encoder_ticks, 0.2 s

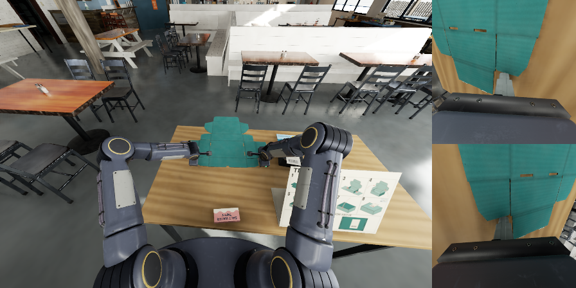R joints 5 52 -8 89 -53 15 -52, 613 -277 15, 43 -6 -90, 90 0 43, 0. L joints 16 65 34 87 -97 48 -21, 619 131 15, 44 5 -90, -90 4 -44, 0. Torso joints 508. Base. Head 0 46. Camera 54 0 743, 69 0 -72, 0 -100 0
2102,2645,1961,3064,1440,2214,1452,0,2225,2792,2440,3041,939,2589,1813,0,508,0,0,2048,2049,2570

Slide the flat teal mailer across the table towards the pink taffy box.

2022,2635,1882,3138,1423,2157,1529,0,2253,2756,2430,3118,912,2568,1855,0,508,0,0,2048,2050,2570
